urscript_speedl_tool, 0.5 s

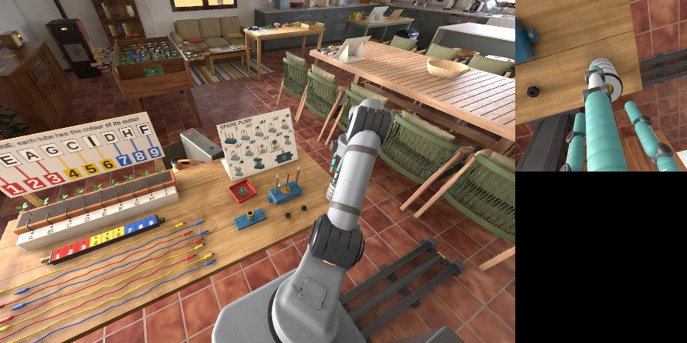R 361 658 638, 0 100 0, 61 0 80, 70. Camera 807, 0 70 71, 100 0 0

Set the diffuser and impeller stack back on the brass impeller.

speedl(in_tool([-0.014, 0.009, 0.024, 0.00, 0.01, -0.09]), a=5)
rq_move(115)
